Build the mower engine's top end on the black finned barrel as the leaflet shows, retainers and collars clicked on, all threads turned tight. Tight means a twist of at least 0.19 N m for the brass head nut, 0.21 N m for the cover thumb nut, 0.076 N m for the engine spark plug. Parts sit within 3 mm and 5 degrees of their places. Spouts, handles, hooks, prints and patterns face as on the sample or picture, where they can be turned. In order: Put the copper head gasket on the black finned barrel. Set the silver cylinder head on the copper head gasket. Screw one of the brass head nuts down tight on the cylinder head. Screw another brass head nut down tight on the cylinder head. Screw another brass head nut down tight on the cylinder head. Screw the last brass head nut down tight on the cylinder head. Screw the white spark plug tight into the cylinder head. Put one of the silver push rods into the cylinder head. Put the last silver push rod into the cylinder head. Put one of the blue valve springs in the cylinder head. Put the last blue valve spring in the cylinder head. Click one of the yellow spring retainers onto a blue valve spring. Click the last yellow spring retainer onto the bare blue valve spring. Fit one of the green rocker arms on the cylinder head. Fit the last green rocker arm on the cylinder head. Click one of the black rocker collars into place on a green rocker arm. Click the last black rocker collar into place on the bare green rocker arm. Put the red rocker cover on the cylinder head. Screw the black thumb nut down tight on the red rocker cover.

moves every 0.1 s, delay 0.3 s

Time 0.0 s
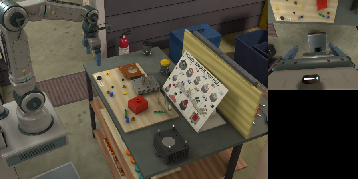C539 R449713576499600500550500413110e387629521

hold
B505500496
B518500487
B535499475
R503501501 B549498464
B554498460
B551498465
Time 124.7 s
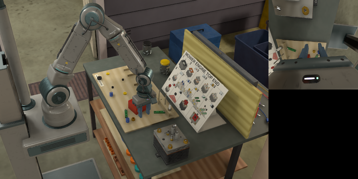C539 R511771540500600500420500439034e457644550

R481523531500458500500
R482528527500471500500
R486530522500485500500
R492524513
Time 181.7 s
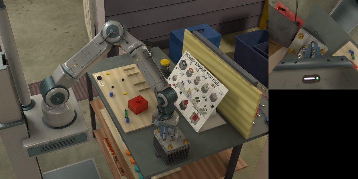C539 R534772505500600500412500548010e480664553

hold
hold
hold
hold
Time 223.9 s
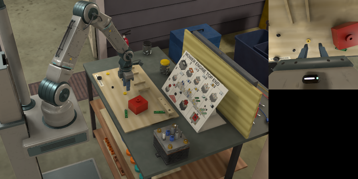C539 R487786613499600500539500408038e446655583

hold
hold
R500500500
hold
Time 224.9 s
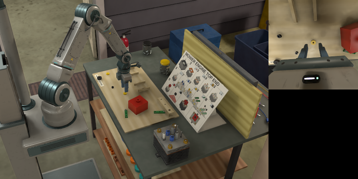C539 R485793617500600500539500408038e448660588

R500507500
hold
hold
hold
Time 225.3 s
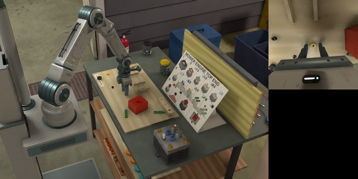C539 R485799617499600500539500408038e450664591

R500500499500500500462
hold
hold
hold
hold
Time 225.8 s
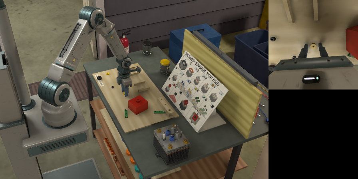C539 R485800617500600500539500408032e451665591

hold
R500496500
R500490499
R502479496
R505470490
R512462478500502501500
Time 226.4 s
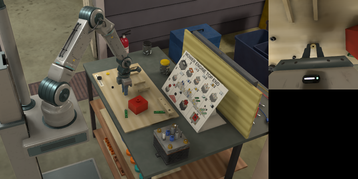C539 R485799616500600500539500408020e451665591

R518460466500503501500
R523464456500504500500e498476469
R524470452499504500500e500480470
R525476450499504500500e504484471
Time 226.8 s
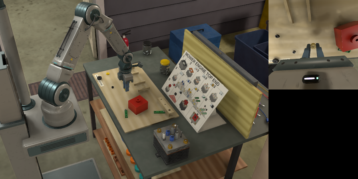C539 R488787611499600500538501407020e448657584

R527480448499504500500e507487471
R527483447500505500500e508490472
R527485447500505500500
R528487446500505500500
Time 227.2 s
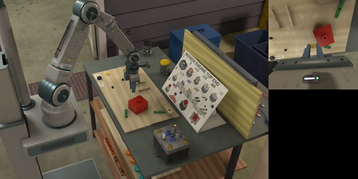C539 R498775592499600500533501406020e448648572

R528489446500505500500
R528490446500505500500
R528491446499504500500
R529493446499504500500
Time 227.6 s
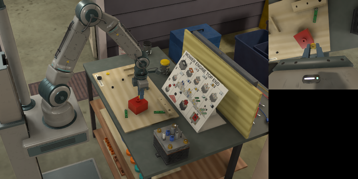C539 R511769568499600501526501403020e454645558

R528495445500505500500
R528495445500505499500
R528496445500504499500
R528498446499503500500e522512482
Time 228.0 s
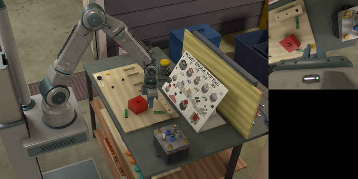C539 R522766546499600501520501402020e460646549

R528500447500502500500e523514482
R524502453
R520503461
R513504475
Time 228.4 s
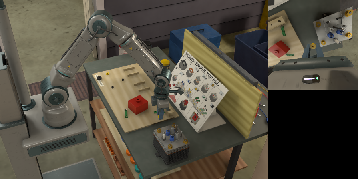C539 R532765527499600501515501401020e466648543

R507504487
R502502495
hold
R500500500
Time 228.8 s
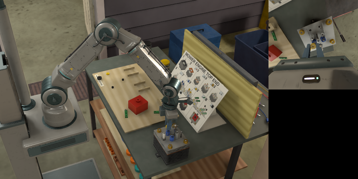C539 R539766513499600501515501401020e474654536

hold
R500500501500501500500
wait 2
R500503500
R500506499
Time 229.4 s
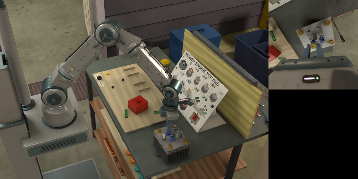C539 R540767513500600501515501401020e475654535

R500508500
R500508500
hold
hold
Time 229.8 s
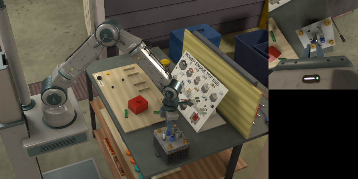C539 R540768513500600501514501401020e475655535

R500500500
hold
hold
R500504500
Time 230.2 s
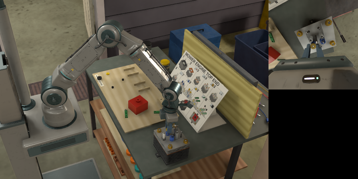C539 R540770513500600501514501401019e476656535

R500508500
R500511500
R500513500
R500517500
R499519500
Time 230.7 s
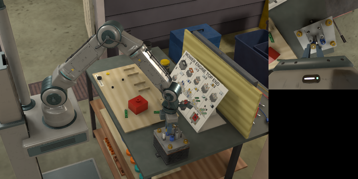C539 R540771513500600501514501401019e477656535

R499520500
hold
hold
R499514500
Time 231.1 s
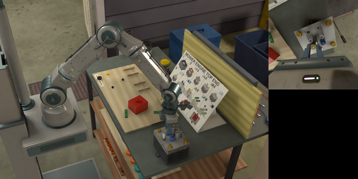C539 R540771513501600501514501401019e477657535

R499509500
R499503500
R499498500
hold
hold
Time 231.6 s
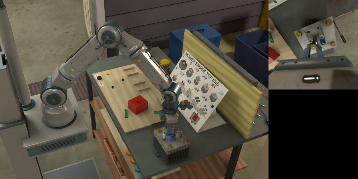C539 R540771513500600501514501401019e477656535

R500499500
hold
hold
hold
R500501500
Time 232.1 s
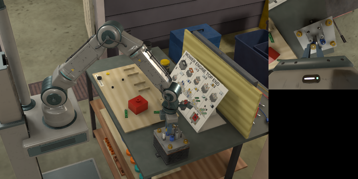C539 R540771513500600501514501401019e477656535

R500502500
hold
hold
hold
R500500500500500500510
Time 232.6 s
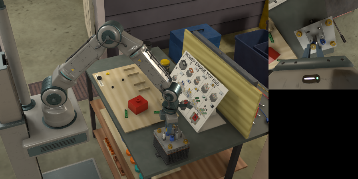C539 R540771513500600501514501401019e477656535

R500500500500500500509
hold
hold
hold
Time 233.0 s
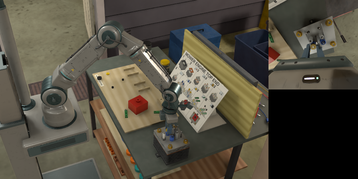C539 R540771513500600501514501401029e477656535

hold
R500497500
R500494500
R500492500
R500493500
R500496500
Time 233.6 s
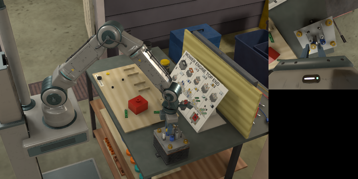C539 R540771513500600501514501401028e477656535

R500498500
hold
hold
hold
